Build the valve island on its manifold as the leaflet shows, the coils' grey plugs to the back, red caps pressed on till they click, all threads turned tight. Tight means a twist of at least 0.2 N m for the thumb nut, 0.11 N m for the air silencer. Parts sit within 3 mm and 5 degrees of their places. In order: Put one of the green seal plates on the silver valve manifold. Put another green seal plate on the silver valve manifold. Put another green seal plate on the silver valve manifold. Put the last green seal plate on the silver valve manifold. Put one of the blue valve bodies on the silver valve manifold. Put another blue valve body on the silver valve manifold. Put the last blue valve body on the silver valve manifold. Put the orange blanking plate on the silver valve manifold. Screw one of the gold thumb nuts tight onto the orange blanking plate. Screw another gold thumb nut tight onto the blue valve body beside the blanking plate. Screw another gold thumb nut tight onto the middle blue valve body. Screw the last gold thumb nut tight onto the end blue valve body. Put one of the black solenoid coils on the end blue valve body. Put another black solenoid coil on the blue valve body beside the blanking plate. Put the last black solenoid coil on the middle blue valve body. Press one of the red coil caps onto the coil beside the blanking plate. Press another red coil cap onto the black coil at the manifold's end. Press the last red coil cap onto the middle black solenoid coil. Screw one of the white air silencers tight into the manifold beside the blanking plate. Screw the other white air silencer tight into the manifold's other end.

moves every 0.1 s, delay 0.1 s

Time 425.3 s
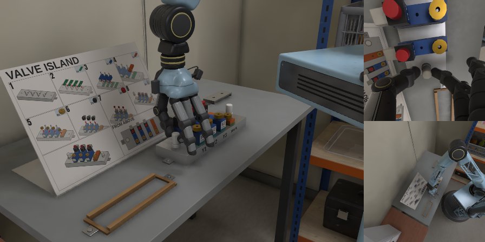C523 R499597455501600500567499426022t500480676i530596676m500525679r470594677e547424476

R493501483m500491498
R504500486m500492498
R517499497i500511494m500498499r500511494
R521499508t500499500i500517490m500501500r500517491
R518500518i500516490m500502501r500517490
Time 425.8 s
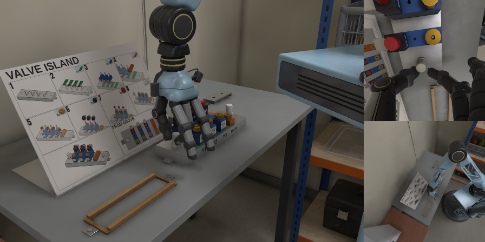C523 R500597451500600500569500427020t500474677i530605671m500517677r470603672e546423473

R513501521t500506499i500510493r500511493
R498501514t500509498r500506496
R484500504t500504499i500505497r500506496
R480500491t500501500i500507495r500507495
R482500483r500506495
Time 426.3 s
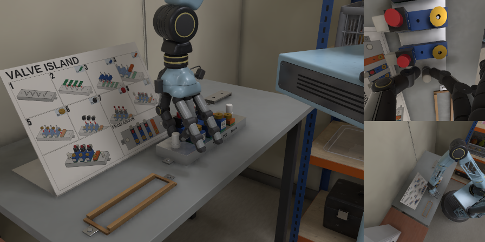C523 R499597456501600500568499427022t500480676i530619662m500525679r470618663e547424477

R490501480t500499500m500493498
R504501485m500493498
R517499497i500501498m500498499r500502498
R521499508i500502498r500502498
R518500518i500503497m500501500r500502498
